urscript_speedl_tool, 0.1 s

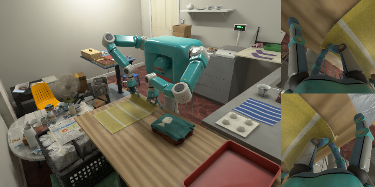R -112 697 1350, 6 100 5, 78 -8 62, 0, tips 0 -5 123, 75 0 121, 0 9 123, -75 0 122. L 52 699 1150, 7 100 5, -78 8 -62, 0, tips 0 5 122, 82 0 119, 0 -8 122, -76 0 122. Base. Camera 760, -3 46 89, 100 7 0

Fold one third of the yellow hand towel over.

speedl(in_tool([0.001, -0.053, -0.057, -0.20, -0.02, 0.00]), a=5) # right
rq_move(255) # right
set_thumb([0.000, 0.000, 0.000]) # right
set_index([0.000, 0.000, 0.000]) # right
set_middle([0.000, 0.000, 0.000]) # right
set_ring([0.000, 0.000, 0.000]) # right
speedl(in_tool([-0.002, 0.052, -0.056, 0.20, 0.00, 0.00]), a=5) # left
rq_move(255) # left
set_thumb([0.000, 0.000, 0.000]) # left
set_index([0.000, 0.000, 0.000]) # left
set_middle([0.000, 0.000, 0.000]) # left
set_ring([0.000, 0.000, 0.000]) # left
set_base([0.000, 0.000, 0.00])
